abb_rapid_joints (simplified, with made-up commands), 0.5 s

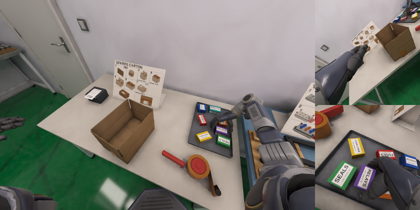R joints 54 60 -58 38 73 -97 -79, 460 -430 794, -37 -6 -93, 42 88 -22, 85, tips 16 -3 124, 21 97 126, 4 97 125, -12 97 121, -27 97 106. L joints 102 58 -32 88 99 -114 -52, 279 501 1062, 21 -15 -97, -79 55 -26, 30, tips 56 -104 74, 27 -144 97, 4 -153 102, -18 -145 97, -40 -123 85. Torso joints 566. Base. Head -3 47. Camera 112 -4 1427, 68 -4 -73, -5 -100 0
T_ROB_R: MoveAbsJ [53.6,60.1,-57.6,37.7,73.2,-97.4,-79.0], v10, fine, tool0;
T_ROB_R: g_MoveTo 84.6;
T_ROB_R: Set_thumb [15.5,-2.9,123.9];
T_ROB_R: Set_index [20.8,96.6,125.7];
T_ROB_R: Set_middle [4.0,96.7,125.3];
T_ROB_R: Set_ring [-12.4,96.9,121.1];
T_ROB_R: Set_little [-27.4,97.0,106.0];
T_ROB_L: MoveAbsJ [101.7,58.2,-32.4,87.5,99.3,-114.3,-52.4], v10, fine, tool0;
T_ROB_L: g_MoveTo 29.6;
T_ROB_L: Set_thumb [55.7,-103.9,74.5];
T_ROB_L: Set_index [26.8,-143.6,96.6];
T_ROB_L: Set_middle [4.3,-153.4,102.1];
T_ROB_L: Set_ring [-17.7,-145.0,97.5];
T_ROB_L: Set_little [-39.5,-122.9,85.0];
Set_torso [566.0];
Set_base [0.0,0.0,0.0];
Set_head [-3.0,47.0];

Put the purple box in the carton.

T_ROB_R: MoveAbsJ [53.7,60.0,-57.7,37.8,73.1,-97.3,-79.1], v10, fine, tool0;
T_ROB_R: g_MoveTo 59.5;
T_ROB_R: Set_thumb [14.9,11.1,124.6];
T_ROB_R: Set_index [20.7,85.2,125.7];
T_ROB_R: Set_middle [4.0,83.8,125.4];
T_ROB_R: Set_ring [-12.1,85.4,121.8];
T_ROB_R: Set_little [-27.5,89.2,109.2];
T_ROB_L: Set_thumb [55.2,-103.5,74.8];
T_ROB_L: Set_index [26.9,-143.0,97.4];
T_ROB_L: Set_middle [4.4,-153.4,102.2];
T_ROB_L: Set_little [-39.5,-123.0,84.8];
Set_base [0.0,0.1,0.0];
